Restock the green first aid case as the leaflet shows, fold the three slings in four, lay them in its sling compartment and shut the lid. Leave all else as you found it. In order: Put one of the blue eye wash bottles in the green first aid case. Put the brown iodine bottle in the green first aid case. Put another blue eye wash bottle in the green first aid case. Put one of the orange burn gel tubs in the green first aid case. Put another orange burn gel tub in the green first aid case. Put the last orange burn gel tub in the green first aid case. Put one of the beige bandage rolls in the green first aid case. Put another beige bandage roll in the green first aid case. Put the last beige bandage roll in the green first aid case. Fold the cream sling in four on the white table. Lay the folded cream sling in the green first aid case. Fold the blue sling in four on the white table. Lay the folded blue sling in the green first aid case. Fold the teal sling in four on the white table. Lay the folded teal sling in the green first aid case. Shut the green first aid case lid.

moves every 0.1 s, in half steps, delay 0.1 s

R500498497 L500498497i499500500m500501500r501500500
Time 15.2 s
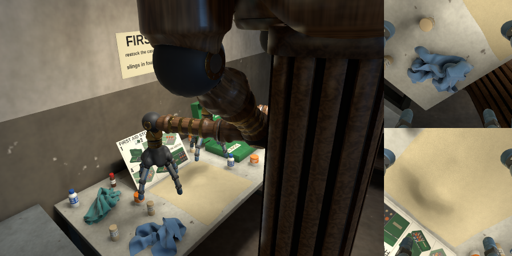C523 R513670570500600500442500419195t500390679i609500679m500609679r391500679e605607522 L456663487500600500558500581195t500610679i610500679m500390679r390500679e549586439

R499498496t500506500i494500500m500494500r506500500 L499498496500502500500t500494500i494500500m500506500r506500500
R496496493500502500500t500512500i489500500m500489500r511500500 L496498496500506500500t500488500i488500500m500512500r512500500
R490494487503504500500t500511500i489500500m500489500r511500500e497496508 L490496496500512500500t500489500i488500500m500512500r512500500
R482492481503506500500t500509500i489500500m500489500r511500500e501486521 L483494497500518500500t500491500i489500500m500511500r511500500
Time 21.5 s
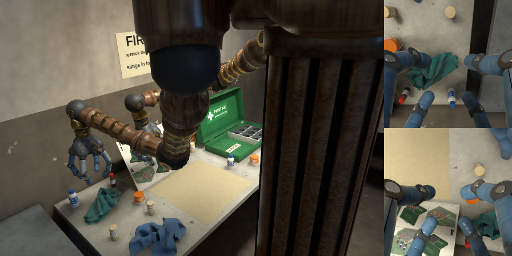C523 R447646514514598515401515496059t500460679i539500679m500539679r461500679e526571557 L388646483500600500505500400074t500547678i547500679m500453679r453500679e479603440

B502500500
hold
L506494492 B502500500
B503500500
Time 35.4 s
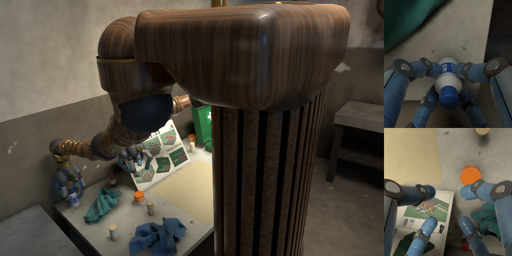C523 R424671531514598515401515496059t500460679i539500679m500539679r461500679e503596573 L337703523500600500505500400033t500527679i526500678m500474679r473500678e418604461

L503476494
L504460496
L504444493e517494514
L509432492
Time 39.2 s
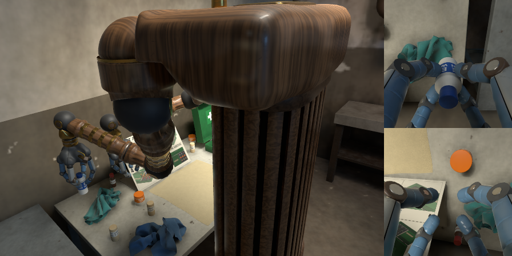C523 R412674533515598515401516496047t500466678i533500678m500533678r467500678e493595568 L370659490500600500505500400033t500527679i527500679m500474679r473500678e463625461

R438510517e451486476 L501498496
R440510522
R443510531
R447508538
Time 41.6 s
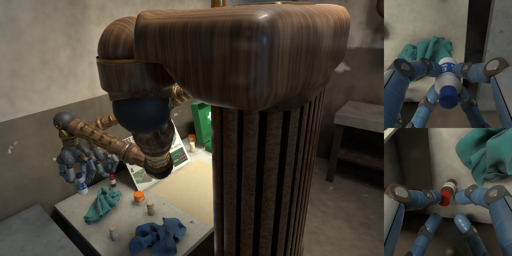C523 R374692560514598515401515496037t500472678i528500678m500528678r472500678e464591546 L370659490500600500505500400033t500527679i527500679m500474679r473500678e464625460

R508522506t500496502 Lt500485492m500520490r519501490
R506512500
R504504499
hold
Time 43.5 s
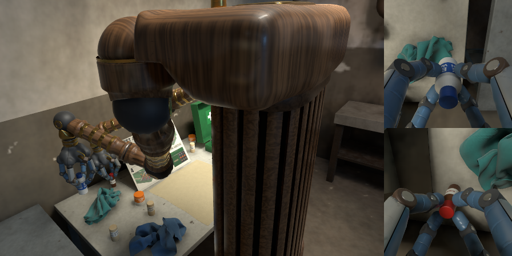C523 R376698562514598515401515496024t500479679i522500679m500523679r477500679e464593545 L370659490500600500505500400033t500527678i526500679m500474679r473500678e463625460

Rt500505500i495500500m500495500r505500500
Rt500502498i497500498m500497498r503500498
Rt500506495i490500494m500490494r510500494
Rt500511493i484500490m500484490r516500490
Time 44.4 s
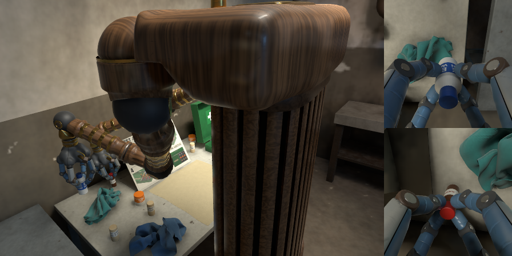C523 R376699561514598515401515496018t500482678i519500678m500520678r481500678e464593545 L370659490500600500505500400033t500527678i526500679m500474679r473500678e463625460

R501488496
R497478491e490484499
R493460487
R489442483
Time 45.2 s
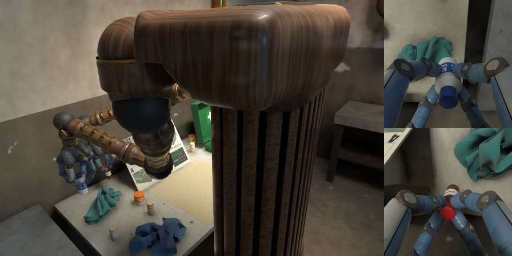C523 R374680555513598516401514496018t500482678i519500678m500520678r481500678e466587551 L370659490500600500505500400033t500527678i526500679m500474679r473500678e463625460

R544438462e528484537
R555446462e535492536
R567462465e545504534
R577476472e551510534
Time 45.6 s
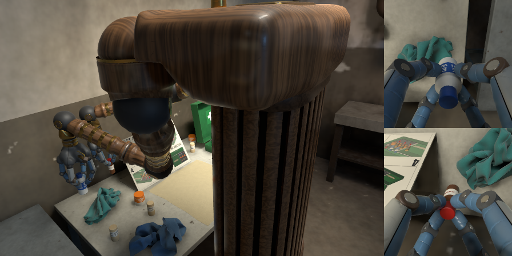C523 R384667548513598516401514496018t500482678i519500678m500520678r481500678e474584561 L370659490500600500505500400033t500527678i526500679m500474679r473500678e463625461

R582486475e555514533
R584490477e556516529
R584490477e555518524
R585490475e554516523
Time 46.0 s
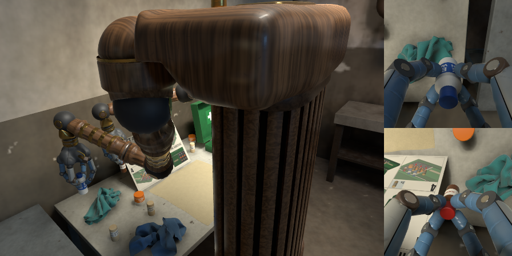C523 R400664544513598516401513496018t500482678i519500678m500520678r481500678e488587570 L370659490500600500505500400033t500527678i526500679m500474679r473500678e463625460

R584492477e551494529 Li479501489m502520490r519500490
R582492481e546476533
R583494493e555484530
R585496509e569498527
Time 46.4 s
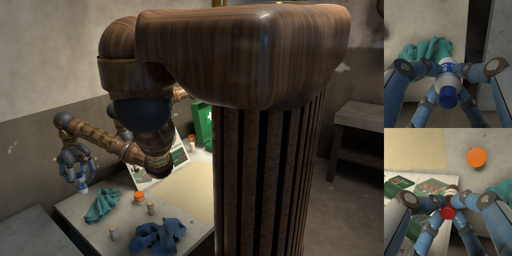C523 R421662539513598516401514496018t500482678i519500678m500520678r481500678e501586577 L370659490500600500505500400033t500527678i527500679m500474679r473500678e463625461

R582498523e573502523
R579502534e575498522
R576502537e576494520
R576502537e578494516
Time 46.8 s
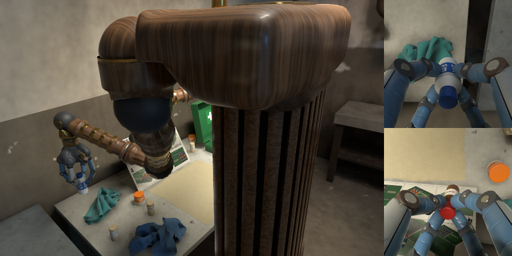C523 R438662546513598516401514496018t500482678i519500678m500520678r481500678e518586583 L370659490500600500505500400033t500527678i527500679m500474679r473500678e463625461

R576500537e581492513
R575500536e582488512
R573500537e582486509
R575502539e581486505
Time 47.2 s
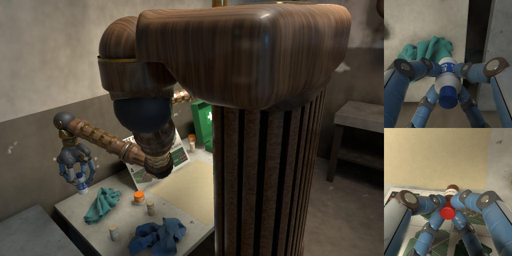C523 R455663555513598515401514496018t500482678i519500678m500520678r481500678e537584587 L370659490500600500505500400033t500527678i527500679m500474679r473500678e463625461

R576502537i483499490m501483490r515501492e583484502
R575500536e582484498
R575500536e579480495
R573500537
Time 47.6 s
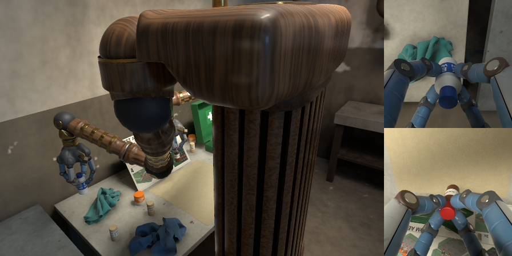C523 R470663564514598515401514496018t500482678i519500678m500520678r481500678e557580587 L370659490500600500505500400033t500527678i527500679m500474679r473500678e463625461

R575500539
R575500536
R568500532
R556498529
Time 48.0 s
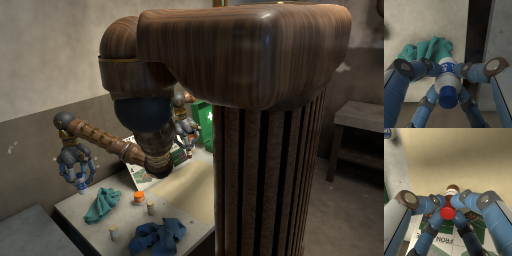C523 R486664573514598515401514496018t500482678i519500678m500520678r481500678e576575585 L370659490500600500505500400033t500527678i527500679m500474679r473500678e463625461

R538498519
R524498510
R511498503
hold
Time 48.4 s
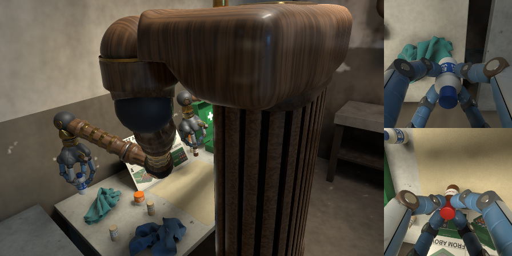C523 R496664578514598515401515496018t500482678i519500678m500520678r481500678e586572582 L370659490500600500505500400033t500527678i527500679m500474679r473500678e463625461

Lt501486493m500520490
hold
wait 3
R499498496
hold
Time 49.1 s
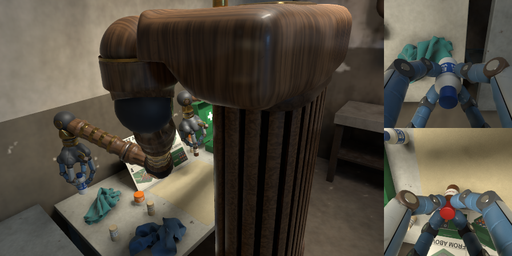C523 R496664578514598515401515496018t500482678i519500678m500520678r481500678e586572582 L370659490500600500505500400033t500527678i527500679m500474679r473500678e463625461

hold
R500498497
hold
L501500501503500503500
L506502509506500506500e518496504
L514510523508500511500e541494510
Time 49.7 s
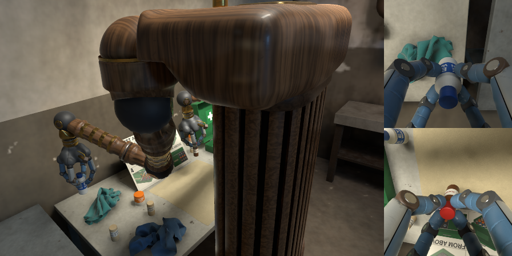C523 R495664578514598515401515496018t500482678i519500678m500520678r481500678e586572582 L370659490499600500505500400033t500527678i527500679m500474679r473500678e464625460

L521518541513500518500e559506495
L525522551517500523500e562524475
L525522551520500526500e560532461
L522520543515500521500e548528461
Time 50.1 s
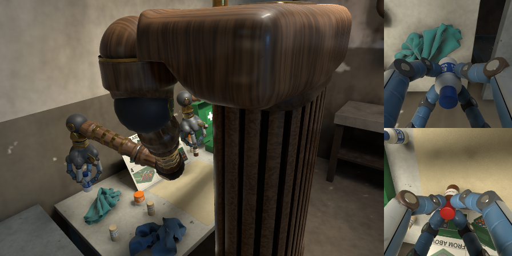C523 R495664578514598515401515496018t500482678i519500678m500520678r481500678e586572582 L373663499487599509504510401033t500527678i526500679m500474679r473500678e475627459

L515512527511500514500e530518471
L508506514507502507500e516510485
hold
L501498499501500501500
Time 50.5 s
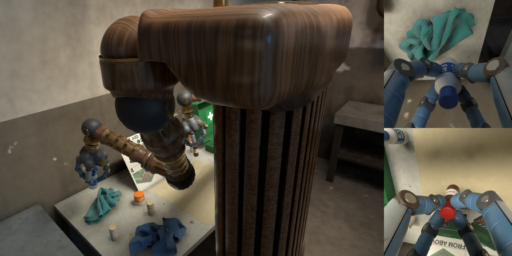C523 R495664578514598515401515496018t500482678i519500678m500520678r481500678e586572582 L376666507475595517502519402033t500527678i527500679m500474679r473500678e483632452

hold
hold
hold
L497496497
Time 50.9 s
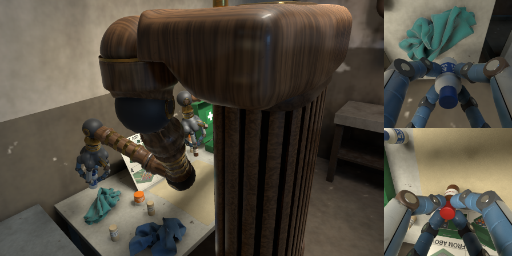C523 R495664578514598515401515496018t500482678i519500678m500520678r481500678e586572582 L376666507475595518502519402033t500527678i527500679m500474679r473500678e483632451

L496494499
L494492500500498500500e489498506
L492488500e484500504
L489486500500498500500e482498504
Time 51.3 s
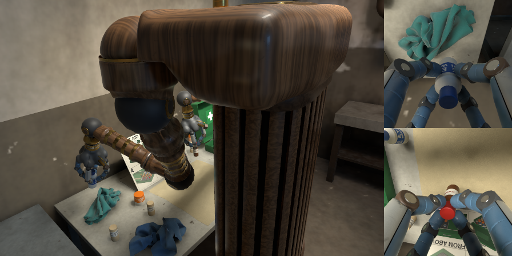C523 R495664578514598515401515496018t500482678i519500678m500520678r481500678e586573582 L375665507475595517503519402033t500527678i527500679m500474679r473500678e482632452

L486484500501496499500e479498504
L484482501503496500500e475498505
L483480503501496501500e475498505
L482476501500496500500e469498505
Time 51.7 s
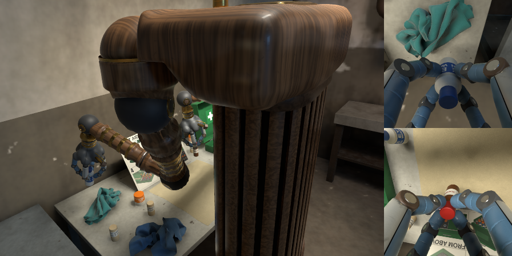C523 R495664578514598515401515496018t500482678i519500678m500520678r481500678e586573582 L372662508474595517506519402033t500527678i527500679m500474679r473500678e477632452

L482474501500494500500e465498504
L480474503501494501500e463500500
L482474501501494501500e462500498
L483474500500494500500e459502495
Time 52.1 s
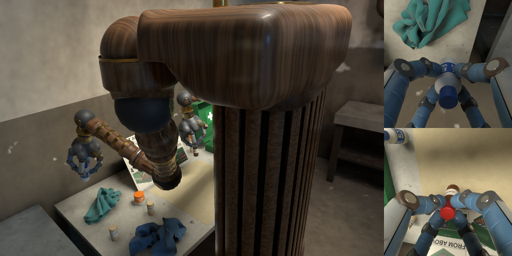C523 R495664578514598515401515496018t500482678i519500678m500520678r481500678e586572582 L367656509473595516510519402033t500527678i527500679m500474679r473500678e470632453

Rr514500493 L484476498501494499500e456502493
L486480497503494500500e456506487
L490482496501494501500e459508481
L494488494500496500500e459510476
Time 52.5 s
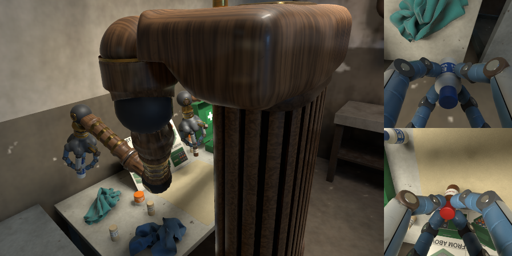C523 R495664578514598515401515496018t500482678i519500678m500520678r481500678e586572582 L364652510473595514515519403033t500527678i527500679m500474679r473500678e461633450

L500494494501496499500e461514471
L506502492503494500500e466518466
L513506493e471518462
L517512494500498500500e475516460
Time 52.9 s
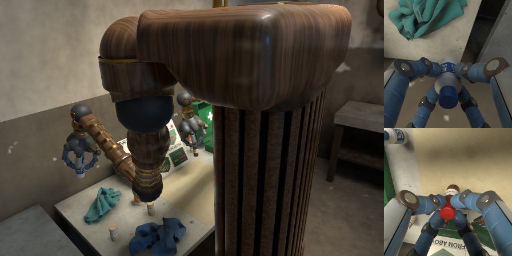C523 R495664578514598515401515496018t500482678i519500678m500520678r481500678e586573582 L364651509472595513519519404033t500527678i527500679m500474679r473500678e454637443

L524516496e478516463
L530516502501502499500e482516465
L532516504e485514467
L535514507501504499500e487510470
